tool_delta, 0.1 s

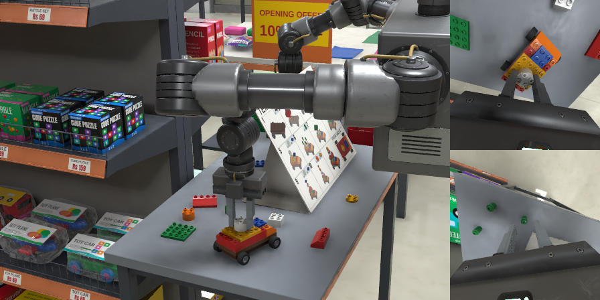R 179 736 1983, 0 100 0, 100 0 9, 37. L 8 710 1312, 0 100 0, 94 0 -33, 30. Base. Camera 788, -1 38 93, 100 4 0

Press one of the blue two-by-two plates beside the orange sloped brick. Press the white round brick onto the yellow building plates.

R500500500 L500500508500500500470 B500500500
